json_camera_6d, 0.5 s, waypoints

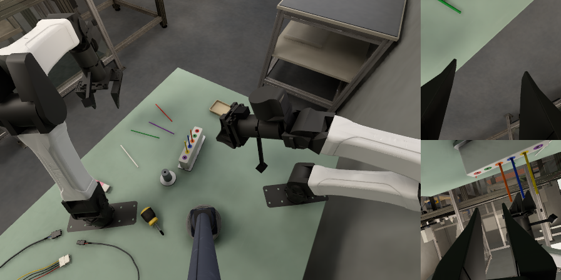R 35 -11 588, -75 -8 66, -55 64 -54, 26. L -357 -118 675, -4 50 86, -100 3 -6, 75. Camera 630, 0 -52 -85
{"right": {"position": [0.035, -0.011, 0.588], "rotation": [0.380, 0.763, 0.523, -0.548, 0.641, -0.538], "gripper": 0.026}, "left": {"position": [-0.357, -0.118, 0.675], "rotation": [0.055, 0.865, -0.499, -0.998, 0.028, -0.062], "gripper": 0.075}}

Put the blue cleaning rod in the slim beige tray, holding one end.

{"right": {"position": [-0.017, 0.009, 0.589], "rotation": [0.236, 0.573, 0.785, -0.339, 0.805, -0.486], "gripper": 0.026}, "left": {"position": [-0.357, -0.118, 0.675], "rotation": [0.055, 0.865, -0.499, -0.998, 0.028, -0.062], "gripper": 0.075}}
